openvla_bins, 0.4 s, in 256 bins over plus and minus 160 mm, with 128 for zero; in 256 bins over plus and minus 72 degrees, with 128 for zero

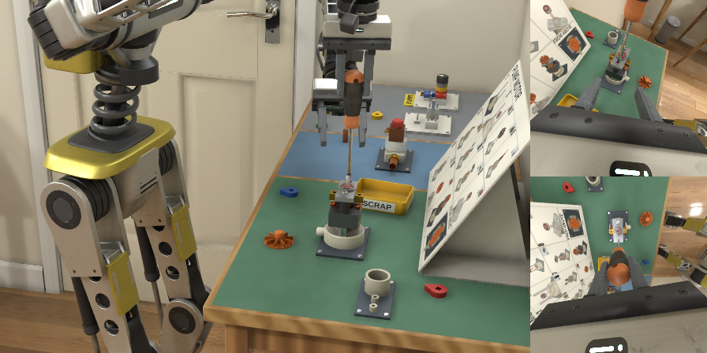R 150 -150 1450, -1 91 42, -100 -2 2, 32. L 144 -70 1585, -1 89 -46, -100 -2 0, 60. Base. Camera 753, 1 -91 -42

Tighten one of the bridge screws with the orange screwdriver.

129 125 127 128 95 114 52 128 128 128 128 128 128 139 128 128 128
